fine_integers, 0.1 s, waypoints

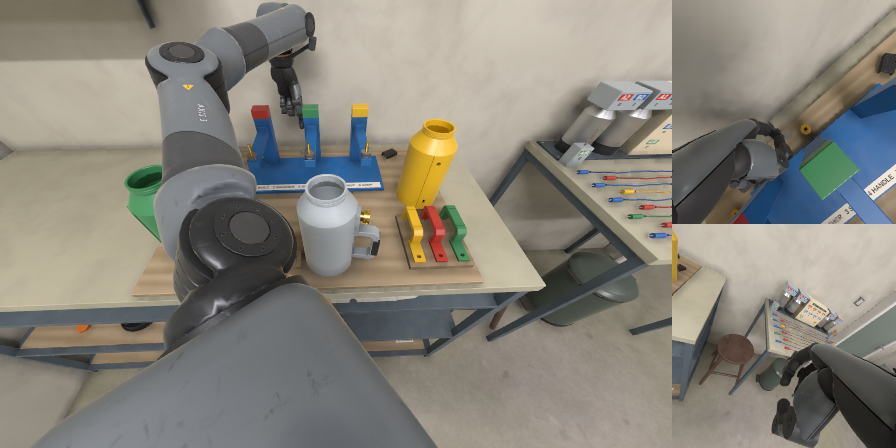R 587 -345 281, 0 -1 -100, 91 42 0, 7, tips 17 30 107, 25 63 109, 6 44 75, -13 40 66. L 401 682 152, -39 -52 -76, -47 -60 65, 0, tips 36 -78 94, 30 -110 120, 6 -41 65, -13 -38 60. Base. Head 53 50. Camera 96 62 477, 38 52 -76, 80 -60 0
58746,-34468,28090,16902,26457,-79,702,1706,2974,10745,2541,6299,10915,560,4353,7459,-1312,4029,6634,40056,68242,15221,23241,-7963,-2741,0,3558,-7765,9409,2952,-10987,12028,560,-4060,6497,-1301,-3763,5982,0,0,0,9314,8700

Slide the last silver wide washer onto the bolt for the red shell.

58775,-34440,28121,16817,26545,-10,728,1776,2919,10762,2570,6359,10924,560,4370,7431,-1331,4017,6585,40125,68496,12760,23251,-8224,-2674,97,3652,-7843,9429,2904,-10972,12033,560,-4028,6496,-1279,-3746,5987,-4,0,7,9221,8692
